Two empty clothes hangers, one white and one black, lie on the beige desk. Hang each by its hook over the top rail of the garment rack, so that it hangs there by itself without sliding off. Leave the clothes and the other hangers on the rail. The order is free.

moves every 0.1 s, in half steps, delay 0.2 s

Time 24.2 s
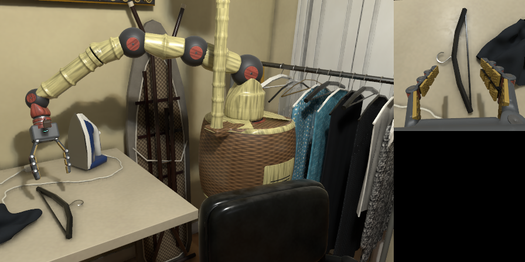C517 R371634547529587460419500441095e441518587

R501524494
R500548492500500498500
R496560493
R500568494
R499562496
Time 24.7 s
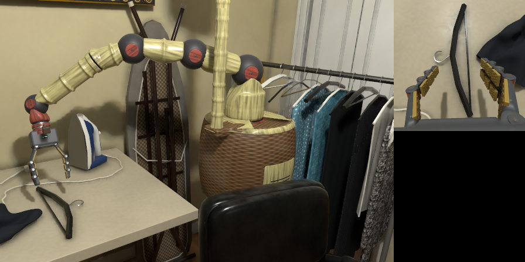C517 R370643545530587461419501441095e439527586

R503554497
R504548499500500502500
R506534500
R506522501
R504508501
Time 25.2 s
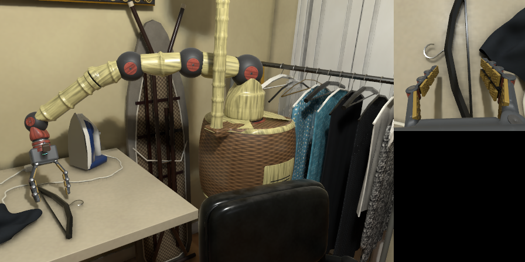C517 R370657545530587461419501441095e438541585

hold
hold
hold
hold
hold
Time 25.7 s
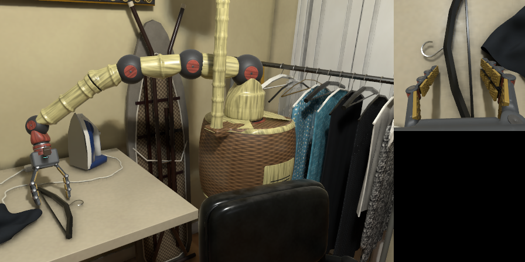C517 R370659545530587460419501441095e438542586

hold
R504496499500500500460
R504496499500500500460
R504494499500500500460
R504494501
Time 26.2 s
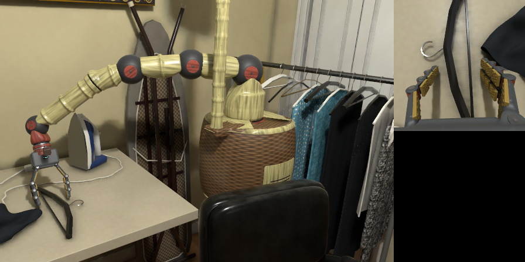C517 R369659545530587460419501441095e438542585

R504494501500500500460
R504496501500500500460
R504496499500500502460
R506498500500500500460
R506498500500500500490
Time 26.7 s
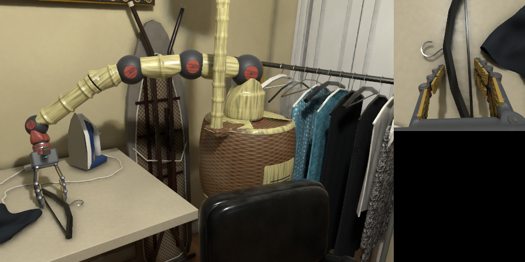C517 R369658545529587460419500441063e438542586

R506498500500500500490
R506498500500500500490
hold
hold
hold
